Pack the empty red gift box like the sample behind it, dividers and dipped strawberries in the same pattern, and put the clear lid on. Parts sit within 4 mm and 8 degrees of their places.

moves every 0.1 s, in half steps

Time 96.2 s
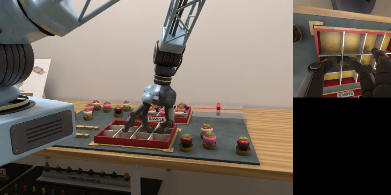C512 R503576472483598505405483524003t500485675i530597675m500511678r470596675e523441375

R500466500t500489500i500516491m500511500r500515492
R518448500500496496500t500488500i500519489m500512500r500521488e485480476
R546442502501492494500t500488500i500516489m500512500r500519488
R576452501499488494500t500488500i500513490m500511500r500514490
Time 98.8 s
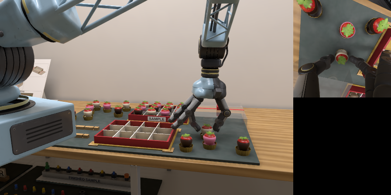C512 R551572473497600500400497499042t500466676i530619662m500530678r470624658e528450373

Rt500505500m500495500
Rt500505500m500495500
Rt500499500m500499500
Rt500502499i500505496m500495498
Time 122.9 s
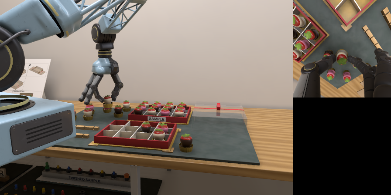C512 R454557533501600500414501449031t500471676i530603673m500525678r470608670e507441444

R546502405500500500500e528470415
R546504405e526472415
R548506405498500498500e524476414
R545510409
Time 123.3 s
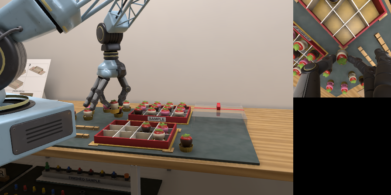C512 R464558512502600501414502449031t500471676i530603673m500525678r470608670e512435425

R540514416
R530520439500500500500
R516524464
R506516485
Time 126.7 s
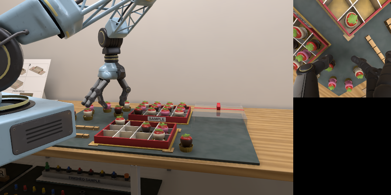C512 R460562532500600499414500449056t500460676i530624657m500538679r470621660e510444441

R463500608r500504496e465538586
R463500608r500503497e462540584
R465502607502500500500e460542582
R465506603502500502500e456544579
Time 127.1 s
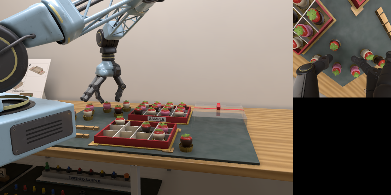C512 R452562555499600498414498449056t500460676i530625657m500538679r470619662e502453459

R468510599r500503497e455544573
R475516576502500500500r500503497
R484518550r500503497
R493510525r500503497
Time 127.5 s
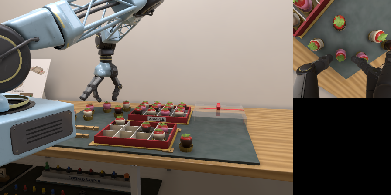C512 R447565572498600498414497449056t500460676i530625657m500538679r470617664e494462473

Rr500504496
hold
Rr500506495
hold
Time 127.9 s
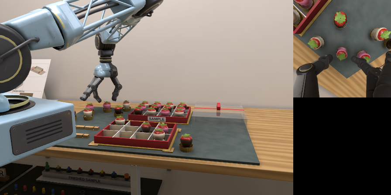C512 R446565573498600499414498449056t500460676i530625657m500538679r470616665e494462473

hold
R500516498t500504500m500496500r500508493
R502530498t500505500m500494500r500507494
R500536498t500505500
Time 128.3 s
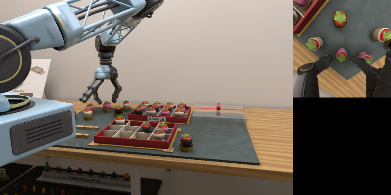C512 R447569573498600498414498449051t500462676i530625657m500536679r470622660e494463474

R500528500t500506500m500494500
R500516500t500506500m500494500
Rt500506500m500494500
Rt500506500m500494500
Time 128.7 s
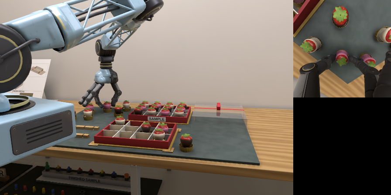C512 R447572573498600499414498449037t500468676i530625657m500529679r470625657e494465475

Rt500506500m500494500
Rt500502500m500497499
Rt500504498i500496503m500492497r500498502
Ri500493506r500494505
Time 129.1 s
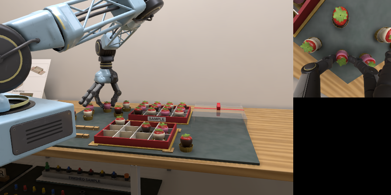C512 R447572573498600499414498449032t500470676i530622659m500526678r470624658e494465474

Rt500506498i500493506m500491497r500491507
R500494498i500492506m500492498r500492507
R503474494i500492506r500492506e507490489
R508450487i500492506r500492506e513476477
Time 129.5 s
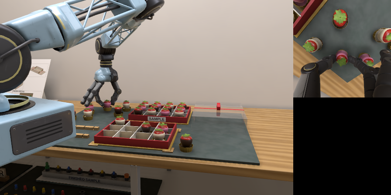C512 R447569572498600499414498449031t500471676i530613666m500525678r470613666e495464474

R521438462i500492505r500495503
R532438433i500493504r500497502
R545454413500500498500r500497501
R550470405i500496502r500496502e549452413
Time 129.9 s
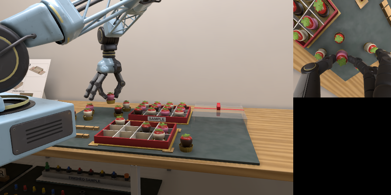C512 R454558557499600500414499449031t500471676i530605671m500525678r470608670e501452461

R550486401e549462411
R552496400500500500500r500496502e545466411
R550500399e539468412
R550502399498500500500e535470412
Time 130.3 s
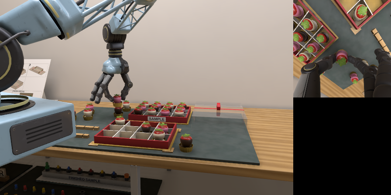C512 R465557536500600501414500449031t500471676i530603672m500525678r470603672e510444441

R552502402498500498500e529470411
R550502401e525472408
R550504399e523474406
R550506401498500500500e521478406
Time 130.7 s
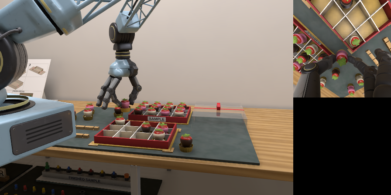C512 R476558514501600501414501449031t500471676i530603672m500525678r470603672e515438421

R550508405e517480409
R545514411500500498500e512484417
R534522436e509494443
R519524462e507504473
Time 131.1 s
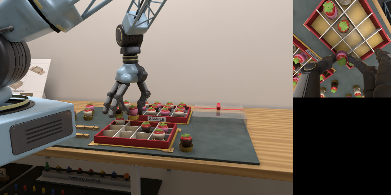C512 R484561498502600501414503449031t500471676i530603672m500525678r470603672e518435404

R508516485
R503506494
R500500498498500500500
hold
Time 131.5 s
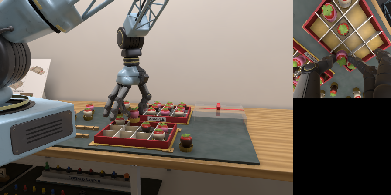C512 R485563497502600500414502449031t500471676i530603672m500525678r470603672e519435403

R500500502
hold
hold
R500522500
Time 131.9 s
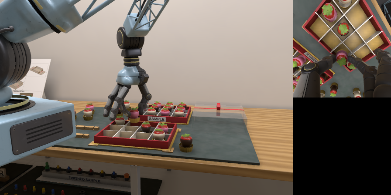C512 R485563497502600500414502449031t500471676i530603672m500525678r470603672e519435403

R502540500
R502540502
R500528500
hold
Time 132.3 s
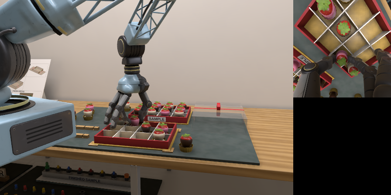C512 R485571497502600500414502449031t500471676i530603672m500525678r470603672e520439407

R500504500
hold
hold
R500500500t500504499m500494499
R500502500t500501500m500498500
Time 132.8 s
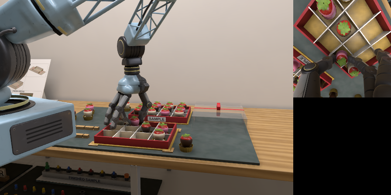C512 R485571497502600500414502449031t500471676i530603672m500526678r470603672e520439407

Rt500499500m500501500
hold
Rt500499500
Rt500499500m500501500
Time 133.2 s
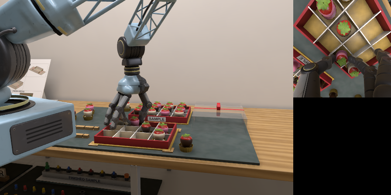C512 R485572497502600500414502449034t500470676i530603672m500527679r470603672e520439407

R500496500t500497500m500503500e502502496
R500488500t500492500i500507496m500508500r500507496e501498494
R500472500t500490500i500513492m500510500r500513492e495488487
R499460506i500517489r500516489e489480489
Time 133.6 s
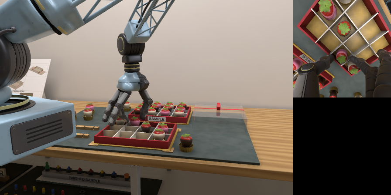C512 R485567497502600500414502449050t500462676i530612667m500536679r470612667e520438406

R494458532t500496500i500513490r500513491e489488511
R488464563i500508493r500509493e491502541
R483478589498500502500i500504497r500505496e494516568
R482488601i500503497r500502498e492526584
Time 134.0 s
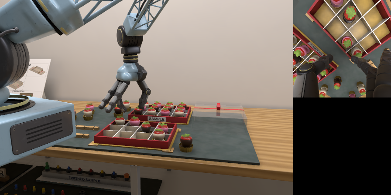C512 R483561511501600500414501449055t500460676i530621660m500538679r470623659e518438413

R479494604i500505496e489532587
R479498604500500502500i500503497r500502498
R479500604r500503497
R481502606
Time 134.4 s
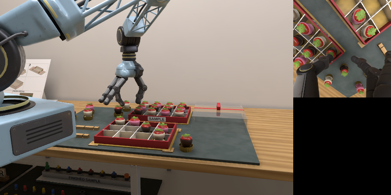C512 R479560534500600499414499449055t500460676i530624657m500538679r470622659e516446432

R481504606502500500500e478540586
R479504604e476544584
R481506605502500500500e470544583
R479506604502500500500e464544582
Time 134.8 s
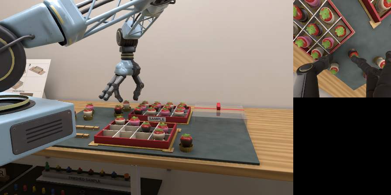C512 R474561557499600498414498449055t500460676i530624657m500538679r470622659e510455451

R480510600
R483512593500500500500
R487514573
R492518547502500500500
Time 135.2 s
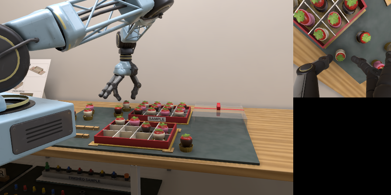C512 R471564575498600497414497449055t500460676i530624657m500538679r470622659e502464467

R499512522
hold
hold
hold
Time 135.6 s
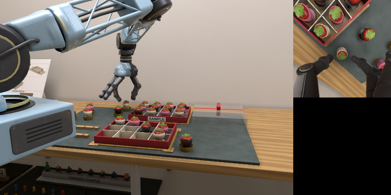C512 R471565576498600498414497449055t500460676i530624657m500538679r470622659e501466469

hold
hold
R498514498t500502500m500497500r500502498
R498530498t500505500m500494500e506518501
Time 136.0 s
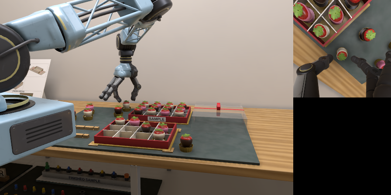C512 R471567576498600498414497449053t500461676i530624657m500537679r470622660e501466469

R498536498e508524501
R500530500t500505500m500494500r500503497e504516500
R500516500t500505500m500494500
Rt500505500m500494500
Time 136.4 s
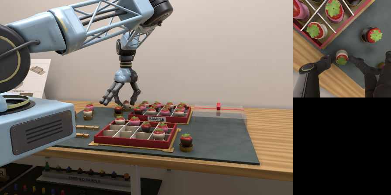C512 R471572576498600498414497449040t500467676i530624657m500529679r470621661e501470470

Rt500505500m500494500
Rt500505500m500494500
Rt500501500m500498499
Rt500503499i500498502m500494498r500503497
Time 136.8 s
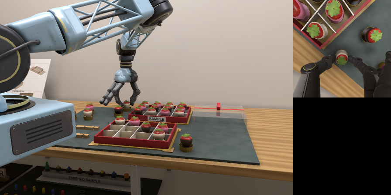C512 R471572576498600498414497449034t500469676i530624657m500526679r470621661e501470470

Rt500504498i500493506m500492497r500499501
Rt500505498i500493506r500496503
R500496498i500492506r500495504
R503478494t500505499i500492506r500495504
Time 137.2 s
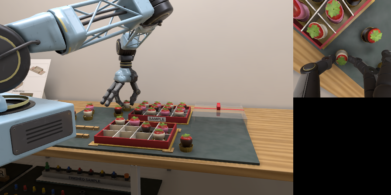C512 R471572576498600498414497449032t500470675i530616664m500525678r470616664e501470470

R506456485i500492506m500493498r500494504
R513442461502500500500i500492505r500497502
R522442434i500493505r500498501e534446436
R532454415500500498500i500494503r500496502e542450422
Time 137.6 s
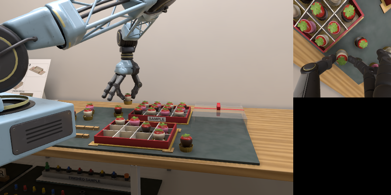C512 R474560566498600500414499449031t500471676i530607670m500525678r470611668e505460461

R535470408i500495503
R534480403i500497501r500495503
R534484399r500494503e535458414
R534488399500500500500e533464411
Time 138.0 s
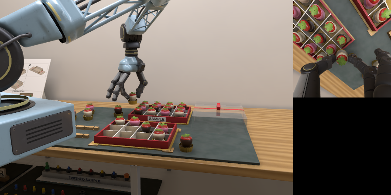C512 R481556545500600500414500449031t500471676i530603672m500525678r470604671e513450443

R536492402e529466413
R536494402498500498500e525468412
R536494402
R534496401
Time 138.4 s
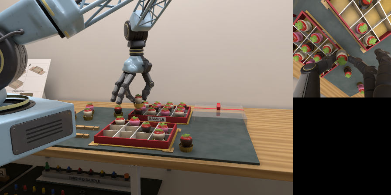C512 R489555524501600501414501449031t500471676i530603672m500525678r470602672e518443423

R534496401500500500500
R534500401e511476407
R534504403e511484411
R533516409498500500500e508490418
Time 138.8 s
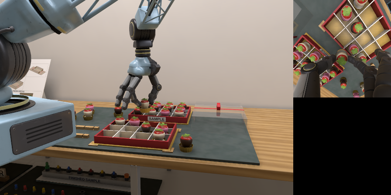C512 R496556503502600501414502449031t500471676i530603672m500525678r470602672e520437403

R530526419e506496432
R519534446e509506461
R509536475500500498500e509510489
R503524492
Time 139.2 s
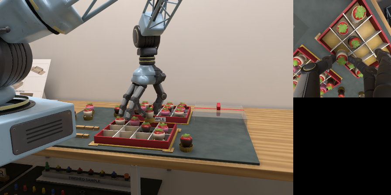C512 R499563493502600501414503449031t500471676i530603672m500525678r470602672e521437393

R500508498
hold
hold
hold
